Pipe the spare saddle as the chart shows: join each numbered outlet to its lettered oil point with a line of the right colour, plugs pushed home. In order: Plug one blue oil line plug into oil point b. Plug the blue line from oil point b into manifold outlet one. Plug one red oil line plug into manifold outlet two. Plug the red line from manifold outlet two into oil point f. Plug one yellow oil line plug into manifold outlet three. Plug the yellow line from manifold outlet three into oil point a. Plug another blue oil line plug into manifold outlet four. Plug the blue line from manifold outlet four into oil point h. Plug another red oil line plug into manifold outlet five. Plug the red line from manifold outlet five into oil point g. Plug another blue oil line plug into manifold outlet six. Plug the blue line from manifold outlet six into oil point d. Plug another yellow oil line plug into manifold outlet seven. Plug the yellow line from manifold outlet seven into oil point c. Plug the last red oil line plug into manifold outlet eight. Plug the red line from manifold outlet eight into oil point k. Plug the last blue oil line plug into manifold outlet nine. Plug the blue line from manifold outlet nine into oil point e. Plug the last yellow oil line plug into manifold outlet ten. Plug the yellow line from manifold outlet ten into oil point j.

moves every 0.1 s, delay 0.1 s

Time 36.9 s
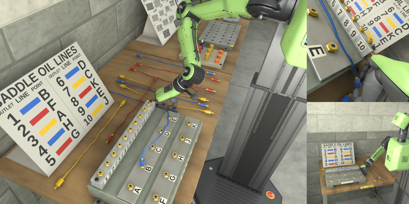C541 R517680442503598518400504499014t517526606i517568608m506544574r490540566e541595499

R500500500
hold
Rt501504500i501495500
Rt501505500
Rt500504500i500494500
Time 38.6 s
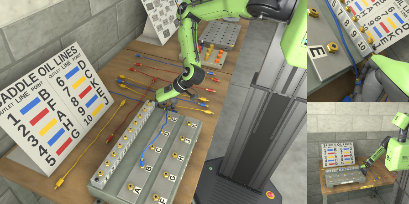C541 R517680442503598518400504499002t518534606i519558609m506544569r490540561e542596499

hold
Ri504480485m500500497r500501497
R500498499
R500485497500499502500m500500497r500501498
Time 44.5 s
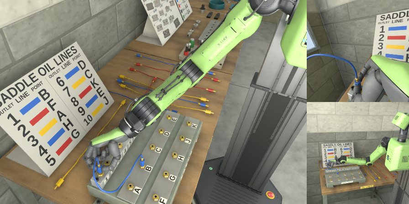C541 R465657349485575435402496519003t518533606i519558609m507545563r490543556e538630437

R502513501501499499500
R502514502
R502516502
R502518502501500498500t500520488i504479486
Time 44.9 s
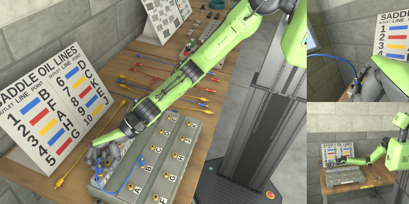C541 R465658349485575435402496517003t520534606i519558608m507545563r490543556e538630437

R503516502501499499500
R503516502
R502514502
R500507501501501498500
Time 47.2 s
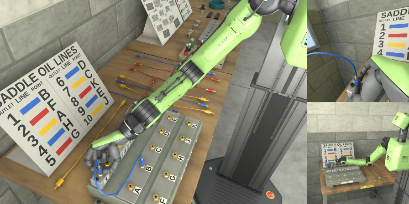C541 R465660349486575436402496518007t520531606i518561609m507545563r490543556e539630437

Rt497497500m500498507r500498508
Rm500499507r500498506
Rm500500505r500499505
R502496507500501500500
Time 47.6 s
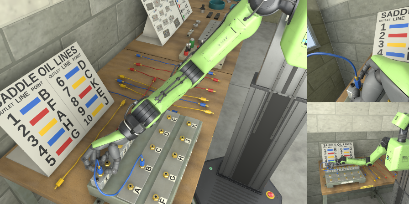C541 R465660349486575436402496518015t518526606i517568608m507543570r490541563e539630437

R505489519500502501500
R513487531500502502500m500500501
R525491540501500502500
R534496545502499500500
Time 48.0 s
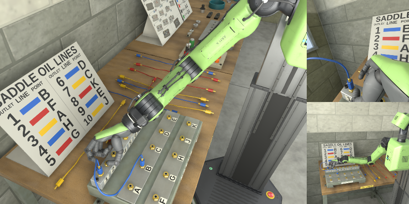C541 R468656356483575436402495520014t517526606i517568608m507543574r490540566e538629446

R539498547502499499500
R538497547505499498500
R535494547510499500500
R525492540515499502500
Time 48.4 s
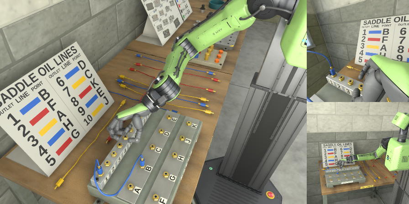C541 R482654377484578439402494519014t517526606i517568608m506543574r490540566e536618472

R512490531519499505500
R503491523520499506500
R500493518517500505500
R500495513511500503500
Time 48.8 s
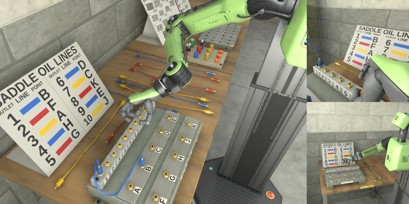C541 R488650391479589460402484515014t517526606i517568608m506543574r490540566e530604481

R500497506505500502500
hold
hold
hold
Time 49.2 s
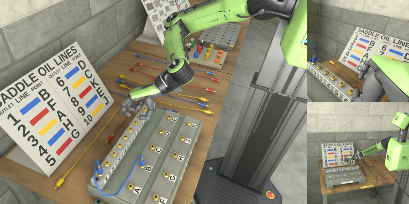C541 R488649395476592468403480513014t517526606i517568608m506543574r490540566e529603481

R500500500
B500500499
B500500489
B500500471
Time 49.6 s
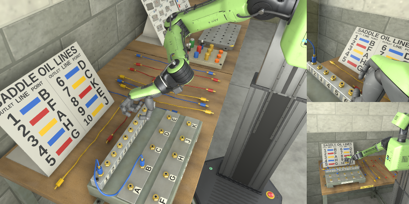C541 R488649396476592469403480513014t517526606i517568608m506543574r490540566e529603481

R500500501 B500500455
R500500503 B500500448
B500500453
B500500468
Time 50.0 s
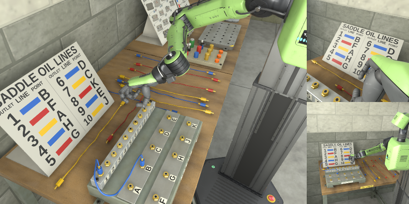C541 R485649415472592472406480526014t517526606i517568608m506543574r490540566e535602493

hold
R500500497501500500500
R500500497
hold
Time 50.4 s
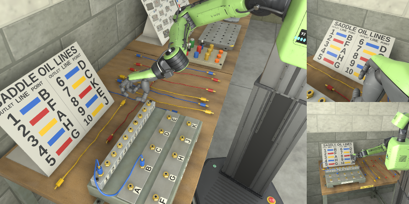C541 R484649420472592473407480529014t517526606i517568608m506543574r490540566e538602499

hold
R503499510506502500500
R505499520514504499500
R507500530520505498500
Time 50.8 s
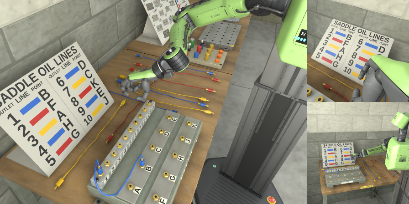C541 R485648423471594480407478530014t517526606i517568608m506543574r490540566e538603498

R510502538523506497500
R512505544525507495500
R514509547527507492500
R515514548527506490500
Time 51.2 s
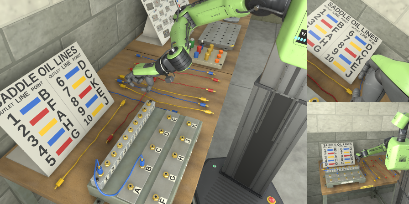C541 R489650441476596515408473529014t517526606i517568608m506543574r490540566e539602499

R516517549526506488500
R516519550526504486500
R516521550525502485500
R515523551523502484500
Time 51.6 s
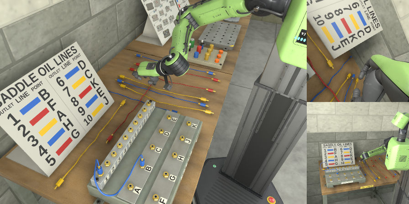C541 R497657464495586552406479526014t517526606i517568608m506543574r490540566e542603501

R515525552521503484500
R513524550518506486500
R511521545514507490500
R508517536510507493500
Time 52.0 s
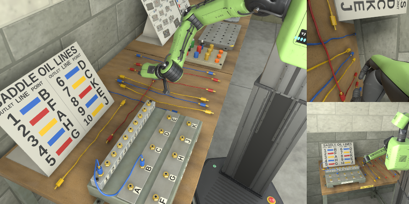C541 R503667486516566573404492528014t517526606i517568608m506543574r490540566e547604504

R506513527507507496500
R503507515504504498500
hold
hold
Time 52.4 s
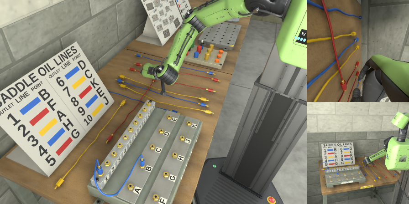C541 R506671496525558577406495534014t517526606i517568608m506543574r490540566e550606505

hold
hold
R501507503499501500500
R503515507498502499500
R504519509498502498500
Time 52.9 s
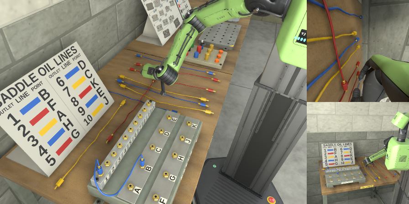C541 R506673497526559577406496535014t517526606i517568608m506543574r490540566e551606505

R503520507497502498500
R502517504497502499500
R501513501497501499500
R500508499
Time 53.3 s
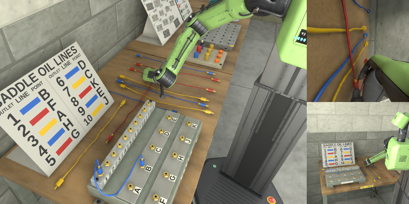C541 R507681500530561574408499538014t517526606i517568608m506543574r490540566e554610504

hold
hold
hold
Rt501504500i501495500
hold
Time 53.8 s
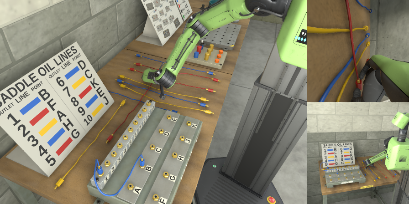C541 R507682500530561573408500538014t516526606i517568608m507543574r490540566e554611504

R500502500t501504500
Ri501494499
hold
R500502500500500499500t501502500
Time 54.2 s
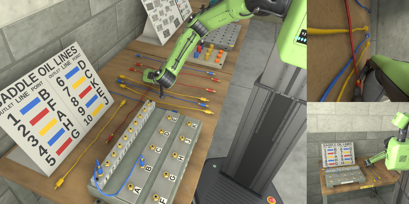C541 R507682499530562573408500538009t517530606i517566608m507543574r490540566e554611504

Ri501494500
R501502500t501502500
Rt501502500
Rt500503500i501494499
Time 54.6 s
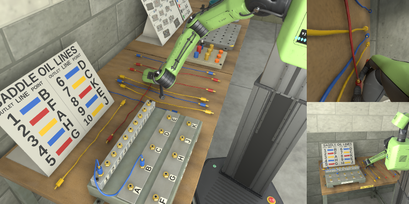C541 R507682499530561573408500538006t517532606i518564609m507543574r490540566e554611503

Ri501494499
Rt500503500i501494499
Rt501501499i501496498
Rt501508495i502489494m500500498r500501498
Rt503515491i504482489m500500497r500500497
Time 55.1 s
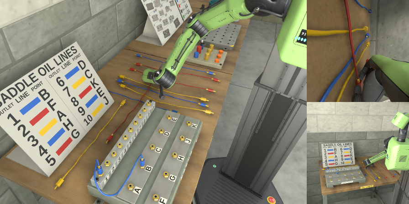C541 R507682499530561573408500538004t517534606i518562609m507543574r490540566e554611503

Rt503517490i504481489m500500497
Rm500500497r500500497
Rm500500497r500500497
Rm500500497
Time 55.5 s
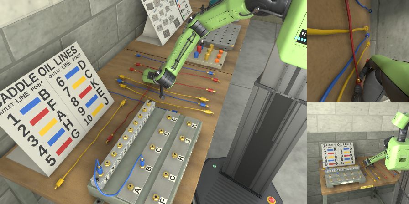C541 R507682499530561573408500538002t517535605i518562608m507543571r490540563e554611503

Rm500500497r500501497
R501501500
R500499500500500500500m500500497r500501497
R500488500503499501500
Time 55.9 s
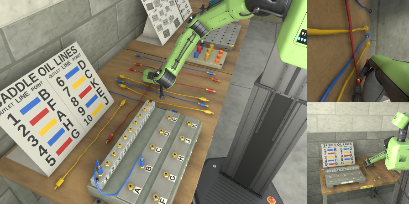C541 R507682499530561573408500538002t517535605i518562608m507543567r490541559e554611503

R498476495504498502500
R494475479500494502500t500513492i503485491m500501498r500501498
R490482462493489501500t499509495i502490495m500501498
R487489451487485501500t499508495i502491495m500501498
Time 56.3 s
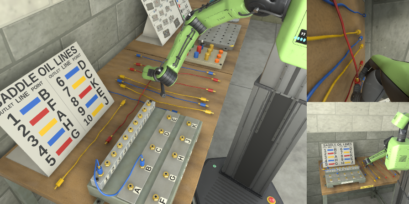C541 R506675496526561575406497534001t520535606i518560607m507544565r490542557e551608505

R486493446484483501500t499506496i501493496m500501498r500501499
R486494444483483501500t500507496i501492495m500501499r500501500
R487494445483484502500t500509495i501490494
R490493450484485502500t500511494i501488493
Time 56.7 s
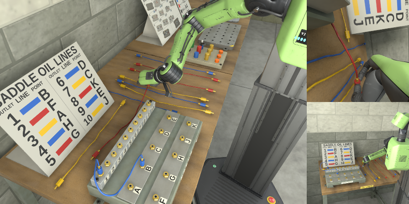C541 R499671473508576565401501511002t518535605i519560607m507545562r490543555e548607503

R492493456486487502500t501513493i503487492
R494493464489490502500t501515492i503485491
R495495473491493502500
R497497485495496501500t501510494i496490494r500500499
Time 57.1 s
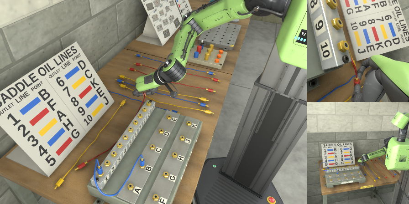C541 R495669453495587548400498492002t518535605i524559608m507545562r490543556e547609500

Rt501506496i498493496
Rt502506497
R501501500499500500500r500500501
hold
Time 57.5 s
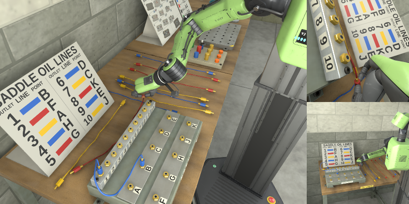C541 R494668449492589544401497489003t518535605i519559608m507545562r490543555e547609500

R500500500
Rt501509496i501492497 B500500499
B500500490
B500500474
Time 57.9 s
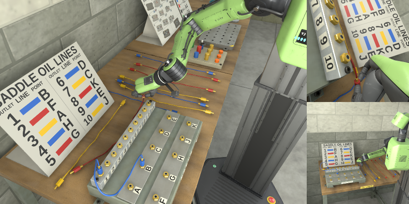C541 R494668449492590544401497489003t518534606i518559608m507545562r490543556e547609500

R501500501 B500500457
R501500502500500500500 B500500444
B500500435
B500500432
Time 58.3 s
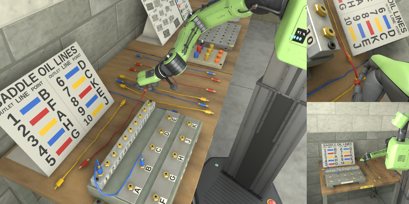C541 R497668465497590544400497500003t518534606i518559608m507545562r490543556e555609509

B500500436
B500500445
B500500458
B500500475
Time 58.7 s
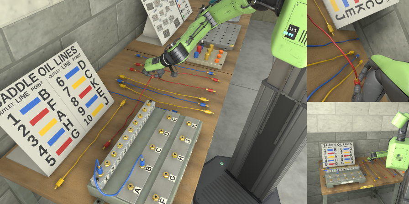C541 R506668490505590544402497519003t518534606i518559608m507545562r490543556e571609523

hold
R499499498
hold
hold
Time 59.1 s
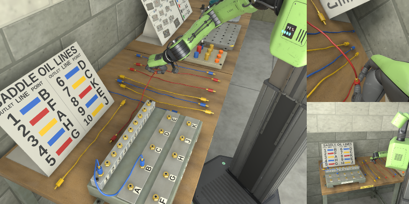C541 R509668496507590544403497523003t518534606i518559608m507545562r490543556e575609525

hold
R496499488496499502500
R492496476491498504500
R493486470490500506500
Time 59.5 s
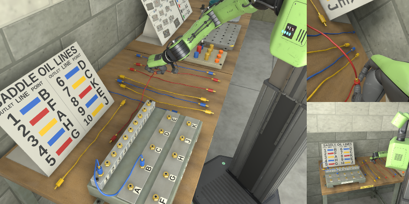C541 R508668493506591542403496522003t518534606i518559608m507545562r490543556e575610524

R496475473492502507500
R504469491500505505500
R512468510508507501500
R514475518511506499500t501510495i502491495
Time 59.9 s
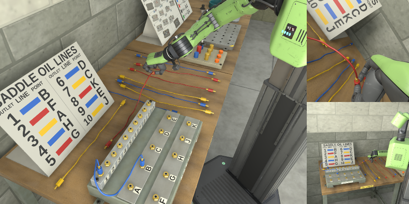C541 R506659484499594534404490526003t518534606i518559608m507545562r490543556e573611523

R511482517510504499500t501512494i502489494
R506490511506503499500t502514492i503487492
Ri502488493
Rt501509495i501491495r500500499
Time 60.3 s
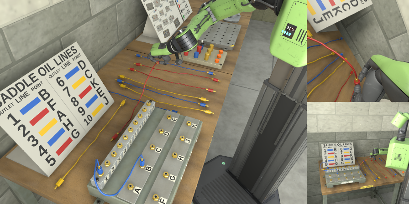C541 R511651490502589545406487531002t518535606i519559608m507545562r490543556e570606526

hold
hold
hold
hold
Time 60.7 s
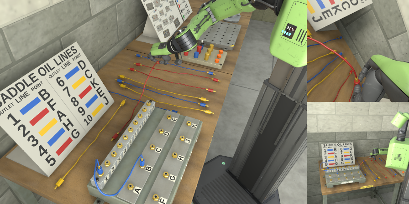C541 R511651491503589546406487531003t518535606i518559608m507545562r490543555e570606526

hold
R500498499
R500486497502500501500
R498475494503500502500
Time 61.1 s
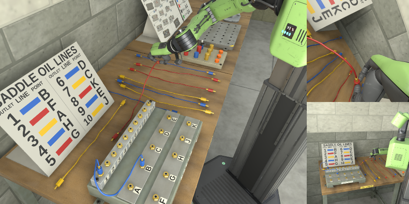C541 R511650490503589546406487531003t518535606i518559608m507545562r490543555e570606526

R491477488501492503500
R484486481499483504500
R482494475496477505500
R483500470493475504500t501510495r500500501
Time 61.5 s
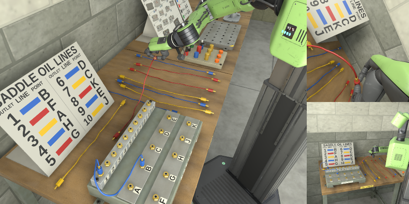C541 R506642484491588546403482515003t518535606i518559608m507545562r490543555e566603526

R487502465492473504500t501512493i502489494
R489500461492473503500t502514492i503487493
R492497459491473503500t502516490i503485491
R493495458491473503500t502518490i502484490
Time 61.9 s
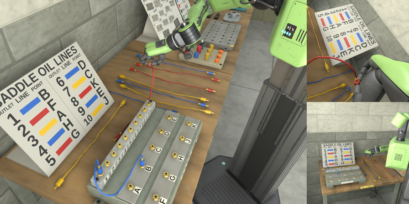C541 R499642469471591529405476480002t518535606i521559608m507545562r490543556e564596529

R493494460492473503500t502519488i500482488
R493493462492473503500
R492493464493472502500
R493493467494472502500
